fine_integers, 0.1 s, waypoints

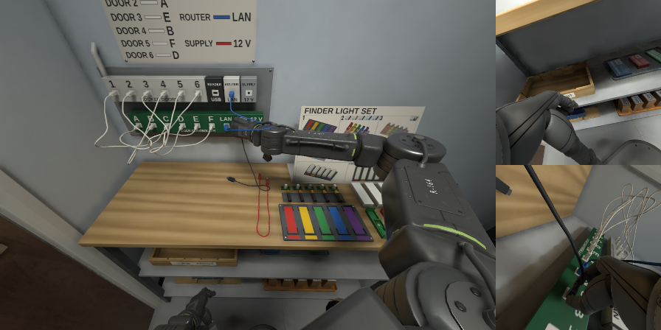R 656 -244 1035, 89 -41 -21, 42 91 0, 6, tips 15 26 105, 15 52 106, 5 38 52, -9 36 47, -18 35 43. L 263 17 662, -23 -32 -92, -97 13 20, 81, tips 13 10 103, 18 -89 104, 3 -90 105, -11 -90 102, -24 -88 86. Base. Head -24 40. Camera 126 -34 1327, 70 -31 -64, -41 -91 0
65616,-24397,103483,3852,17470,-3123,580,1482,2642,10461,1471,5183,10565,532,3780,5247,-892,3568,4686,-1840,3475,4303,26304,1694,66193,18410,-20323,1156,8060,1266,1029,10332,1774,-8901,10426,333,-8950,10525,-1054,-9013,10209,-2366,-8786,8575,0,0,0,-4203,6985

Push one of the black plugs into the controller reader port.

65543,-24342,103524,3867,17479,-3141,891,1452,2363,10419,1320,5399,10509,529,3785,5245,-815,3592,4650,-1778,3384,4403,26427,1636,66021,18430,-20292,1064,8060,1262,1028,10332,1776,-8898,10428,330,-8947,10526,-1057,-9014,10208,-2367,-8784,8576,-33,-65,-1,-4053,7028
